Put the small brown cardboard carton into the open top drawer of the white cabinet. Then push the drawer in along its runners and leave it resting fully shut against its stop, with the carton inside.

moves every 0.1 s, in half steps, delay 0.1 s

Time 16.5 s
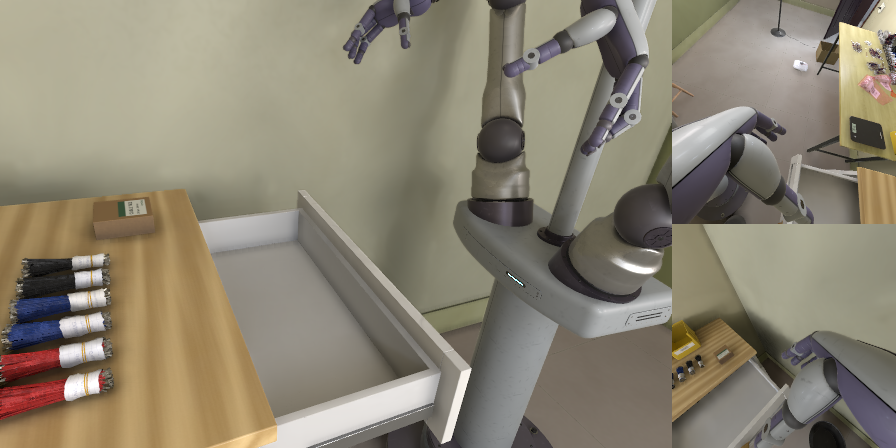C527 R524524490476573436420522556106t516488636i528615637m505616638r482616634 L568525382434572478430452552106t517512636i528385637m506384638r482384634

hold
R491504495499498497500
R477510487497496494500
R456520473493494487500
R435530461488488484500
R420540450484484484500
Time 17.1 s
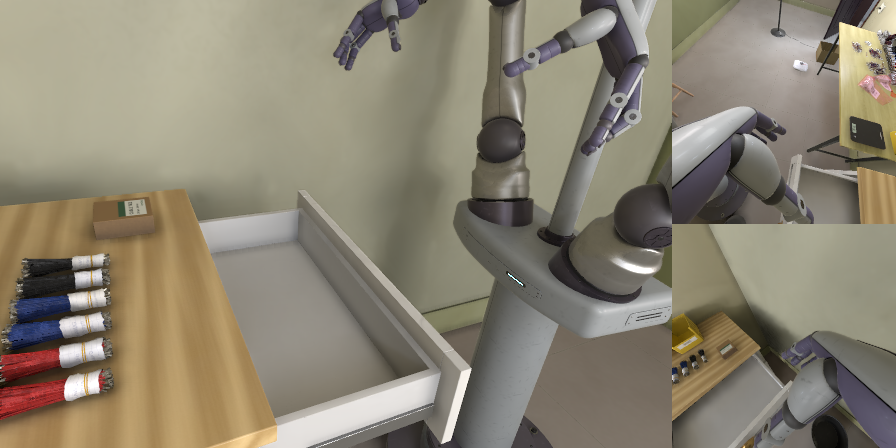C527 R515528484486571431419532549106t516488636i528615637m505616638r482616634 L568525382434572478430452553106t517512636i528385637m506384638r482384634

R414544449481484489500
R412544448479484497500
R412546448476484502500
R413548446475488507500
R413550446475490511500
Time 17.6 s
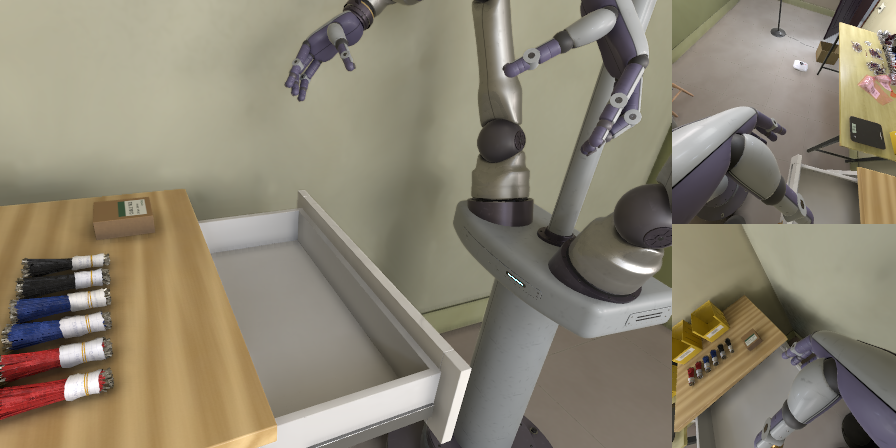C527 R492540469501556417414543528106t516488636i528615637m506616638r482616634 L568525382434572478430452553106t517512636i528385637m506384638r482384634

R418548447478494518500
R418548447480500523500
R425546450484502523500
R435542456490506522500
R442538460492508523500
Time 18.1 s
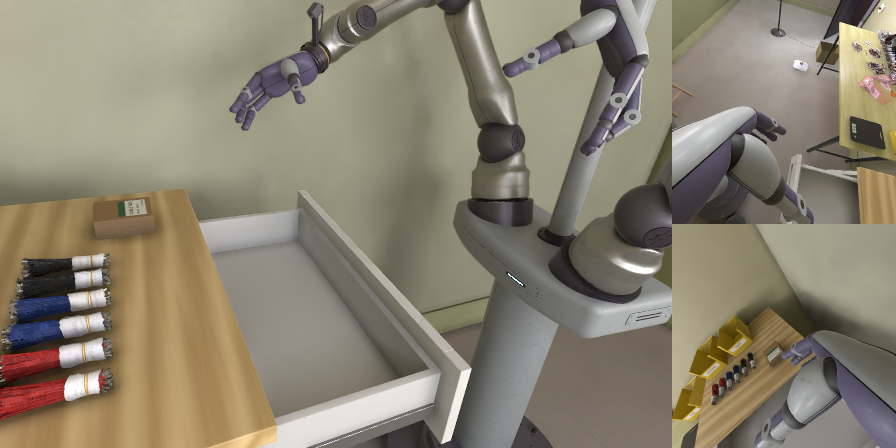C527 R471552455493541409407530521106t516488636i528615637m506616638r482616634 L568525382434572478430452553106t517512636i528385637m506384638r482384634

R448536462494510522500
R451534465498512520500
R451534465503514520500
R449536460506518522500
R447540456508524523500
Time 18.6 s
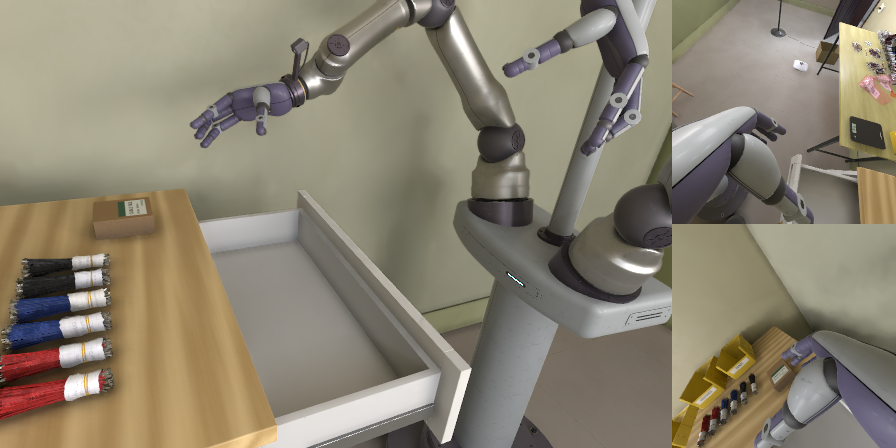C527 R455561445474538411406511532106t516488636i528615637m506616638r482616634 L568525382434572478430452553106t517512636i528385637m505384638r482384634

R445542455510526524500
R447542456513528521500
R450538458515530518500
R454536460516532516500
R455536461514532515500
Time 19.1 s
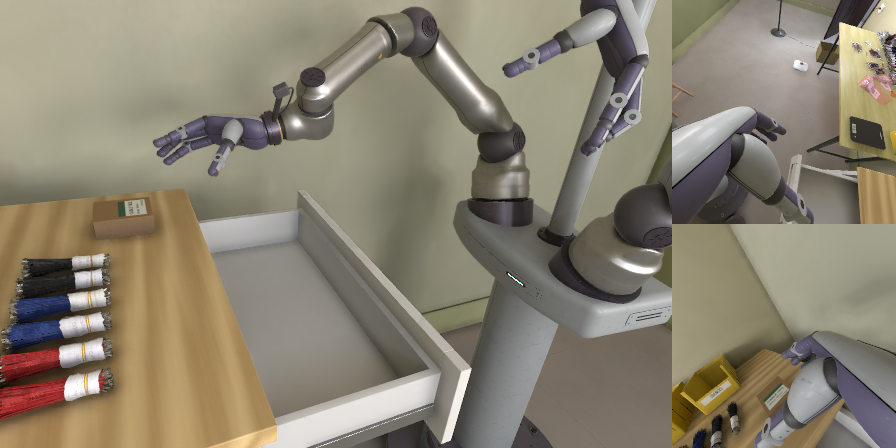C527 R440572434445541427418488556106t516488636i528615637m506616638r482616634 L568525382434572478430452553106t517512636i528385637m506384638r482384634

R460532466512532511500
R468528471509528508500
R480518479504520505500
R488510489502512504500
hold
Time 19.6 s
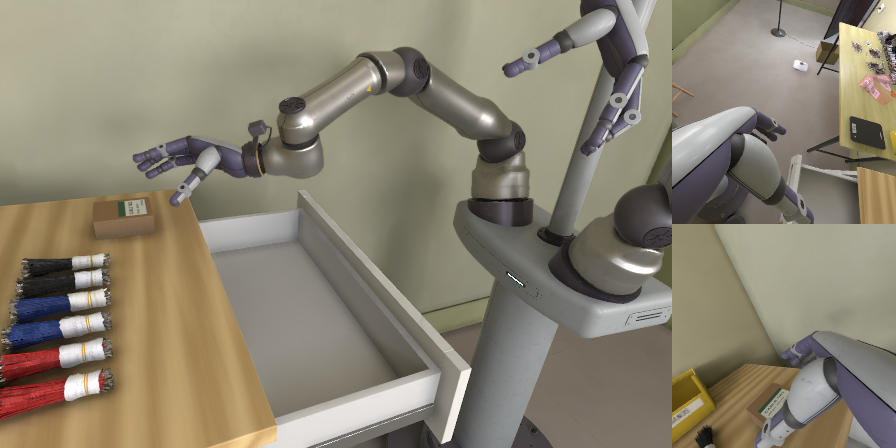C527 R431579428428541445433478571106t516488636i528615637m506616638r482616634 L568525382434572478430452553106t517512636i528385637m505384638r482384634

R498500499500502500500
hold
hold
R490500494
R476500489
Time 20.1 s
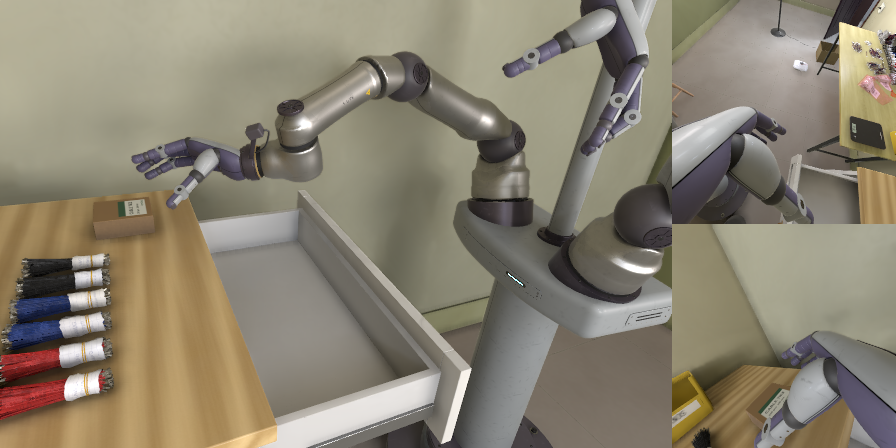C527 R430579427427541445434478571106t516488636i528615637m506616638r482616634 L568525382434572478430452553106t517512636i528385637m505384638r482384634

R461502483
R451504477
R459518479
R475530488
R487540495
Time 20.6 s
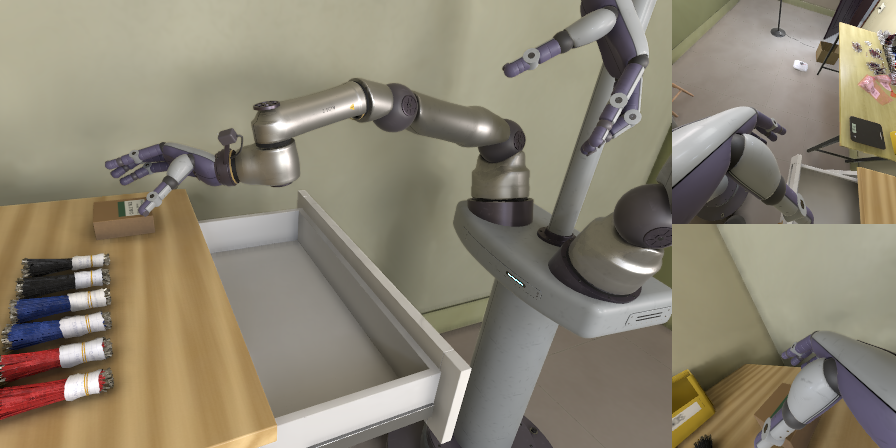C527 R420582422427541445434478571106t516488636i528615637m505616638r482616634 L568525382434572478430452553106t517512636i528385637m506384638r482384634

R495544497
R498538499
R500528500
R499516502
hold
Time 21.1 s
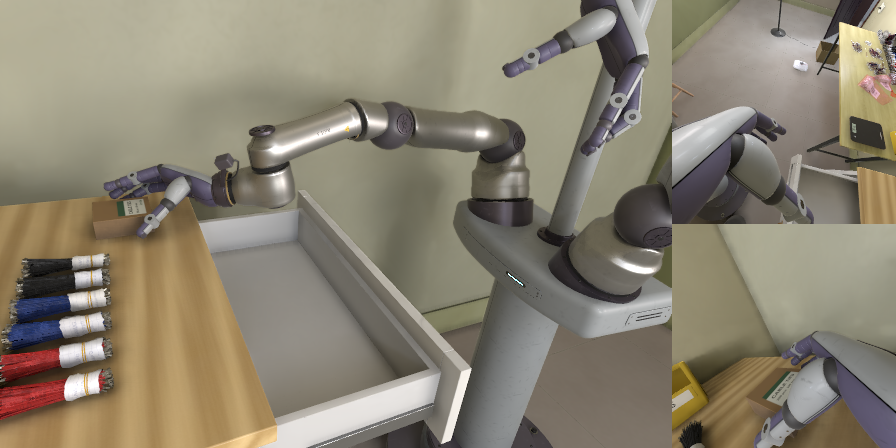C527 R420591422427541445434478571106t517488636i528615637m506616638r482616634 L568525382434572478430452553106t517512636i528385637m505384638r482384634

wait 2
Rt500505501i499495501m500494500r500495500
Rt500511501i499489501m500489500r501489500
Rt500512501i499487500m500488500r501488500
Rt500512500i499490500m500488500r501489500
Rt500511500i499490500m500488500r501488500
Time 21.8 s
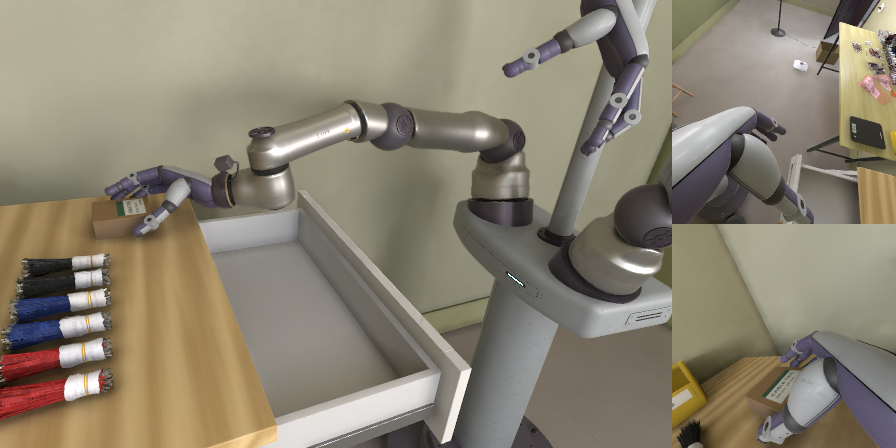C527 R420591422427541445434478571087t517500637i527602638m505604638r483604634 L568525382434572478430452553106t517512636i528385637m505384638r482384634

Rt500501500i500501500m500501500r500495500
Rt500502501i500501500m500500499
Rt500506501i500499500m500499500
R504492500m500497500
R508478502t500507500i500496500m500494500r500499500
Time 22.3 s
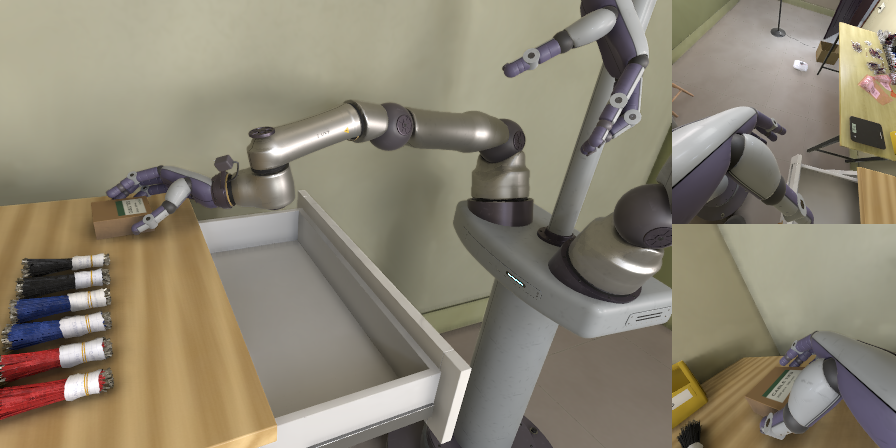C527 R420591422427541445434478571078t517506638i527598638m506603638r484597634 L568525382434572478430452553106t517512636i528385637m505384638r482384634

R519460504501502498500i500496500m500492500r500498500
R539450508501504494500t500505500m500491500r500497500
R562450512502508488500t500506500i500497500m500490499r500496500
R583466519505516482500t500507500i500497500r500498500
R598482521506520478500
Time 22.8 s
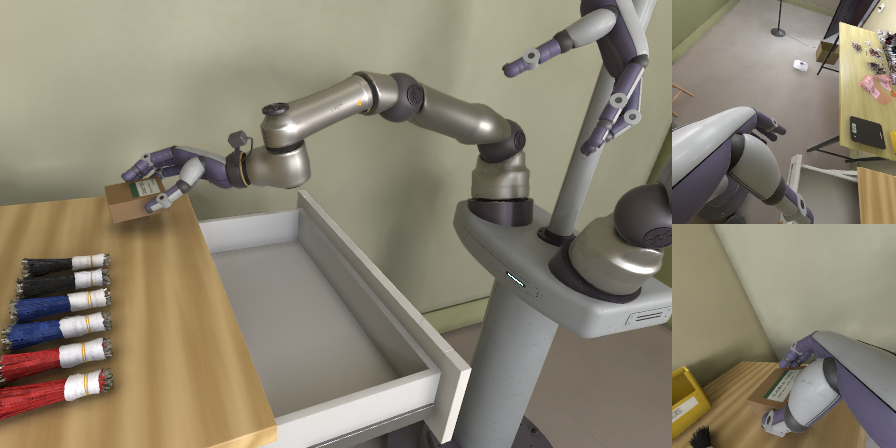C527 R430580425427546449436481575073t517508637i526593638m505601638r484595634 L568525382434572478430452553106t517512636i528385637m506384638r482384634

R603488521505522475500
R603492521506522473500
R601494520508522474500
R601504520508522474500
R595518519506520473500
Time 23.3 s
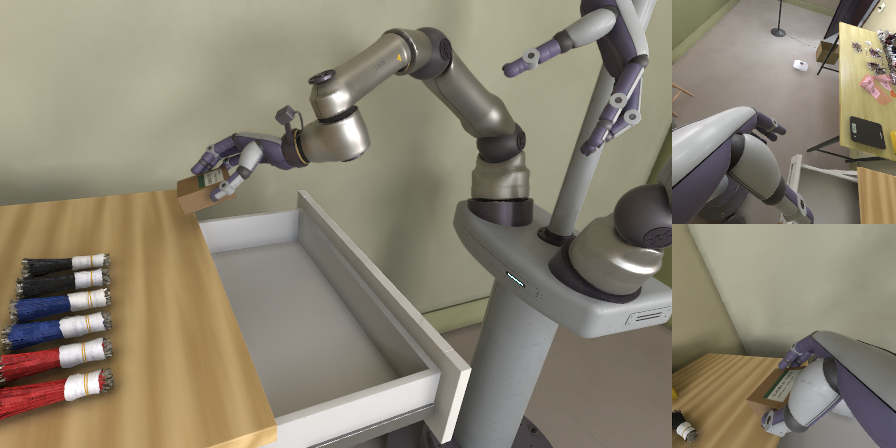C527 R458578431431564467449489586072t517508637i526591638m505601638r484595634 L568525382434572478430452552106t517512636i528385637m506384638r482384634

R576540516506518478500
R550562510504514484500
R526582503502508488500
R504590500502504492500
R490592494
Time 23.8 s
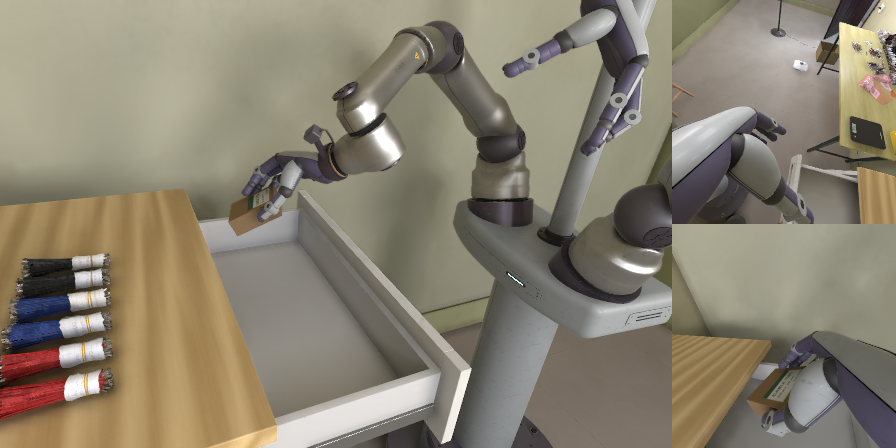C527 R473594435438575477459493591072t517508637i526591638m505601638r484595634 L568525382434572478430452553106t517512636i528385637m506384638r482384634

R477584487501502498500
R468578484
R464572482
R470564488
R483548493
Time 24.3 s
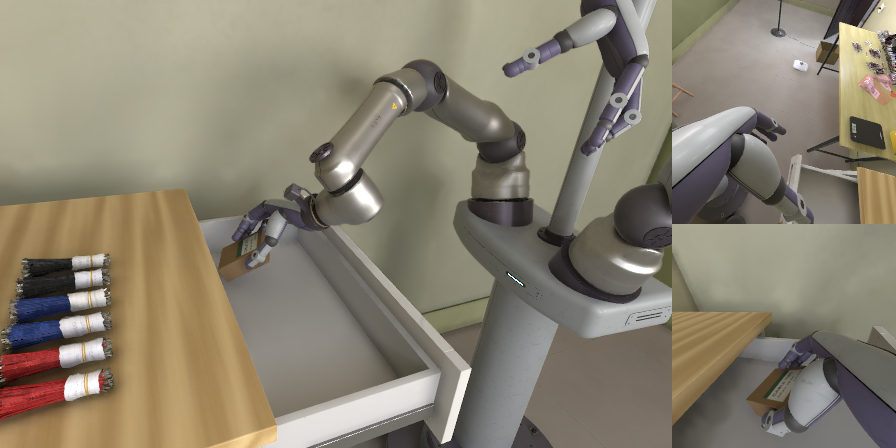C527 R466616431439576479460493592072t517508637i526591638m506601638r484595634 L568525382434572478430452553106t517512636i528385637m505384638r482384634

R495534497
R500528500t498507500
R500522500t498508500i500498500m500490500r500499500
hold
hold
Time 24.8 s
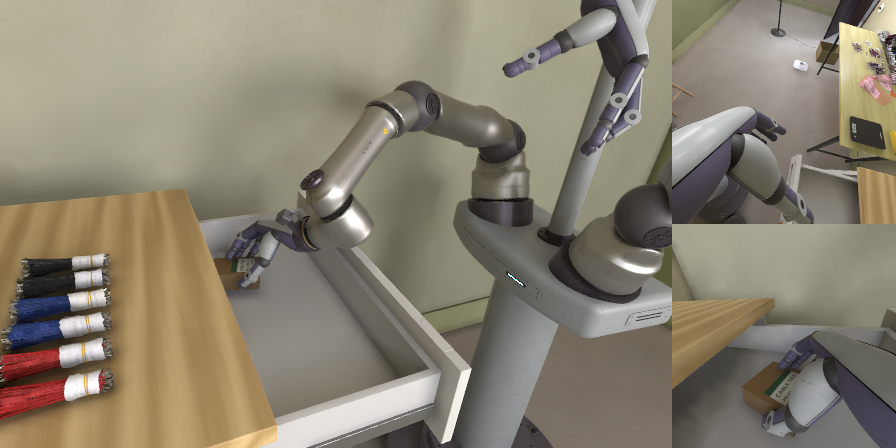C527 R465623431438575479460492591072t517508637i526591638m506601638r484595634 L568525382434572478430452553106t517512636i528385637m505384638r482384634

hold
R500504500t500504500i500499500m500495500 L498506503498502499500
R500502500t500501500i500501500m500499500r500499500 L497514510498504499500
Rt500499500m500501500r500501500 L497520514497504498500
R500502500t500498500i500502500m500501500r500502500 L495528518497506498500
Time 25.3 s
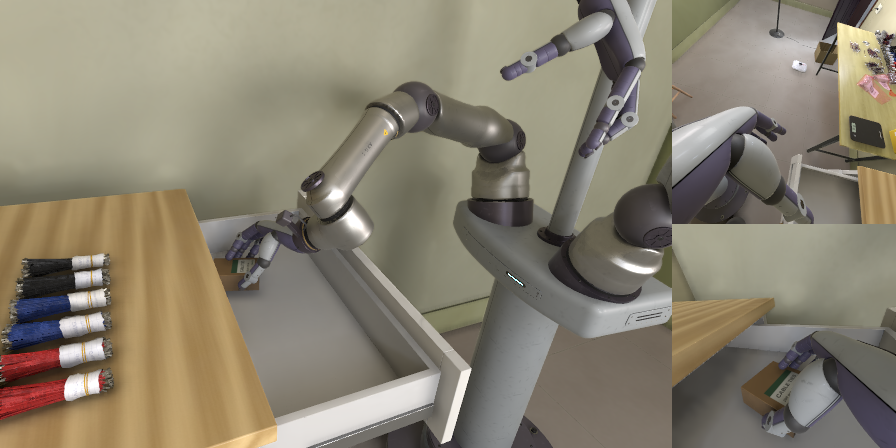C527 R465623431438575479460492591073t517507637i526591638m506602639r484595634 L568527383434572479431453554106t517512636i528385637m506384638r482384634

Rt500498500i500503500m500502500r500503500 L491542527493510496500
R500498500t500497500i500504500m500502500r500503500 L488556537491514495500
R502486501t500491500i501514500m500508500r499510500 L483572546488518493500
R503470502t500486499i502520499m500511499r499515500 L481584549486520492500
R514450508t500486498i501515499r499511500 L480588551487522490500
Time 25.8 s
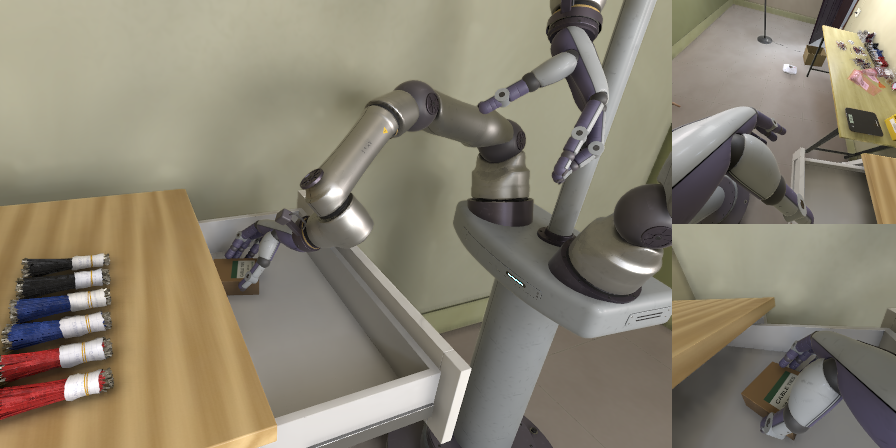C527 R465621431439576479460493591090t517499637i527602638m505609639r483604634 L565542393435573480436461567106t517512636i528385637m506384638r482384634

R527434513i501506500r499509500 L479588550487522490500
R535422515i500503500m500502500 L477588549486522492500
R535418515t500498500 L476592546486522492500
R525416512 L474592543487524490500
R514414508 L472590542487524490500
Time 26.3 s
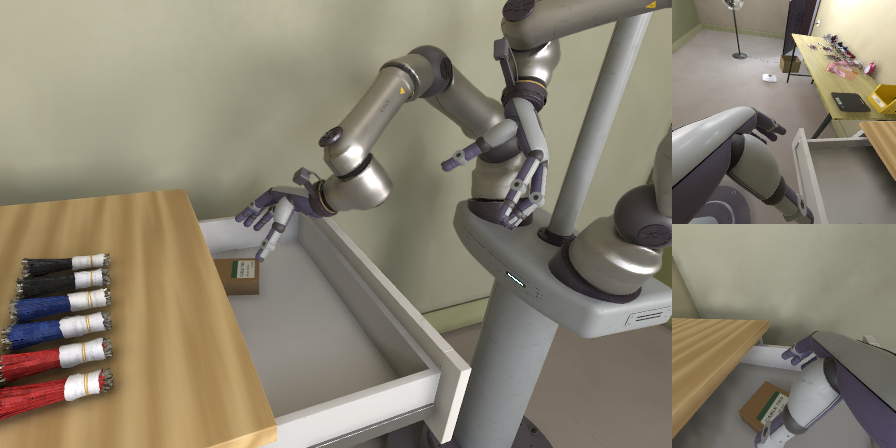C527 R472601434438576479460493591106t517487636i528614637m505616638r482616634 L558567406437576483450476583106t517512636i528385637m506384638r482384634

R504410509 L470590541486522492500
R497410514 L469590538486522492500
R487414527 L467592534484522491500
R479418541 L466594531484524491500
R473424556 L464594530486524492500
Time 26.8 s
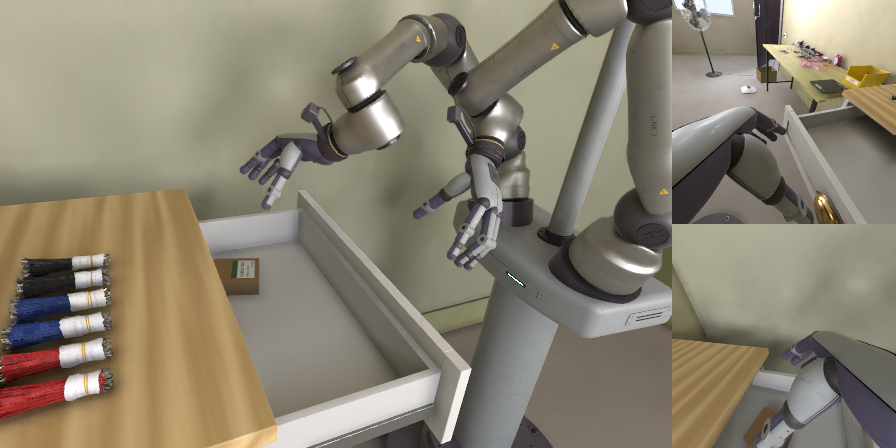C527 R472577439439576479460493591106t517488636i528615637m505616638r482616634 L549593417440579486468493595106t517512636i528385637m505384638r482384634

R472430562 L465590529486522492500
R469438563 L463586525486522492500
R473444556 L466580520486520492500
R481458542 L474560513490514494500
R487472527 L483538509495510497500
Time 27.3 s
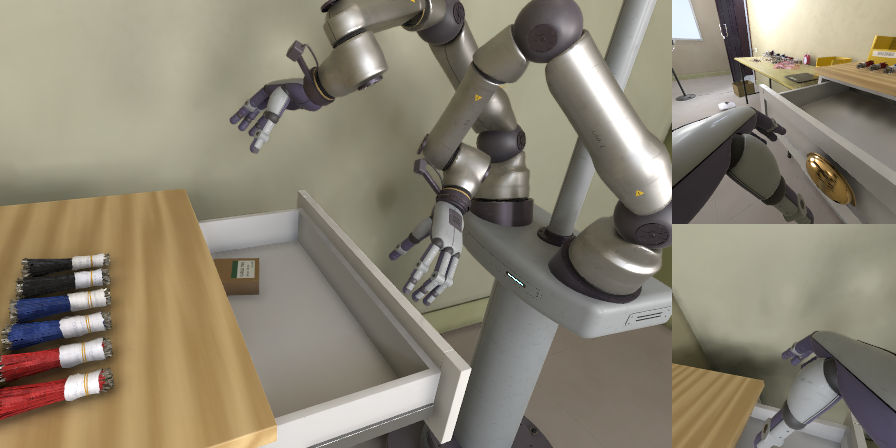C527 R464559455439576479460493591106t517488636i528615637m506616638r482616634 L540616424443581487488507599106t517512636i528385637m505384638r482384634

R493488512 L493516505498504499500
L497504501
R500500500
hold
L500500500
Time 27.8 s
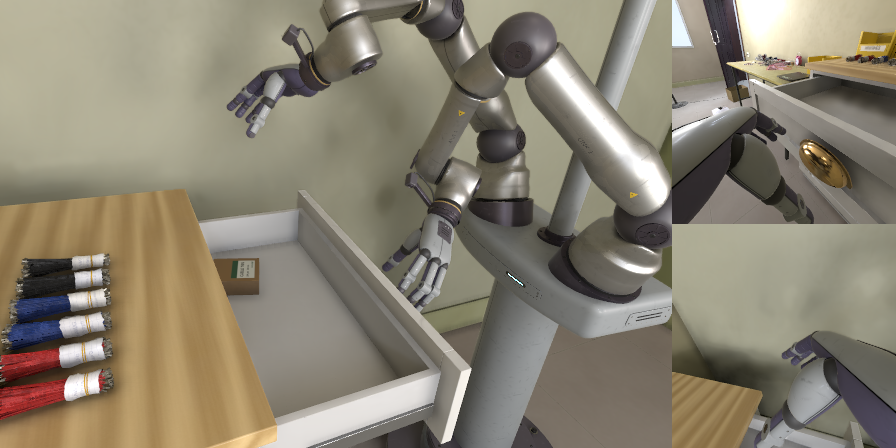C527 R463557458439576479460493591106t517488636i528615637m505616638r482616634 L538620424444582487491509599106t517512636i528385637m505384638r482384634

L491500495
L482500492
L476500489
L473500487
L464500482
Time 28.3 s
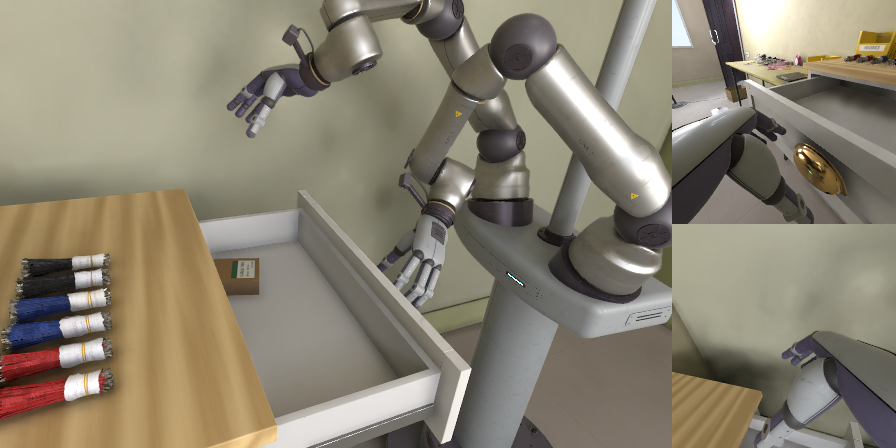C527 R463557458438576479460493591106t517488636i528615637m505616638r482616634 L534620422444582487490509599106t517512636i528386637m506384638r482384634

L450500479
L440500473500502500500
L431498468
L423498466
L421500465
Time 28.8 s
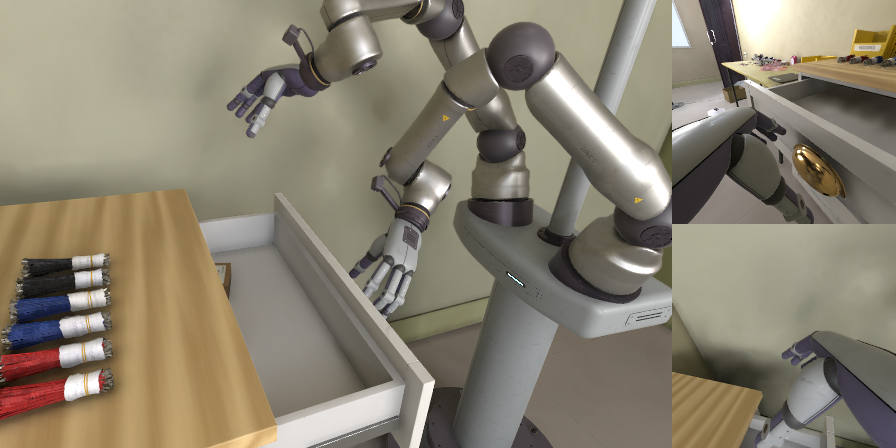C527 R463557458438576479460493591106t517488636i528615637m506616638r482616634 L517620414444582487490509599106t517512636i528386637m506384638r482384634

L424500464i500499500
L424500464
L426500465
L427500466
L431500468
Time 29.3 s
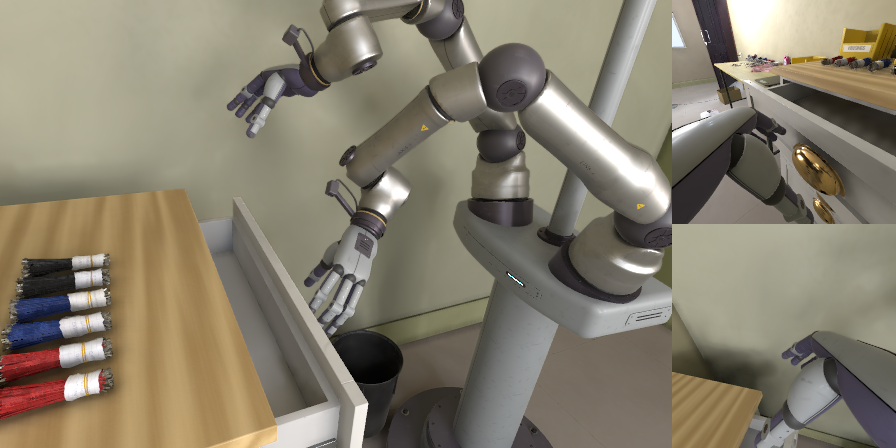C527 R463557458438576479460493591106t517488636i528615637m505616638r482616634 L496620404444582487491509599106t517512636i528385637m505384638r482384634

L436500471
L445500476
L451500477
L456500480
L460500482
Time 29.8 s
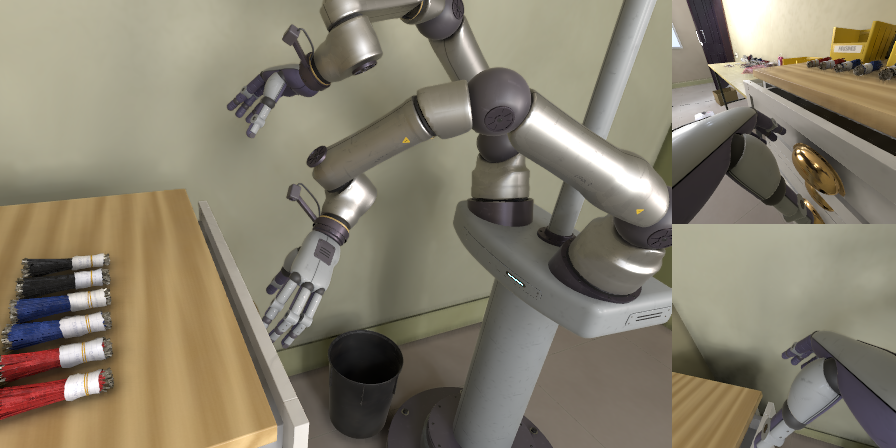C527 R463557458438576479460493591106t517488636i528615637m506616638r482616634 L481620397444582487491509599106t517512636i528385637m506384638r482384634

L467500486
L473498487
L480500491
L483500493
L488500493
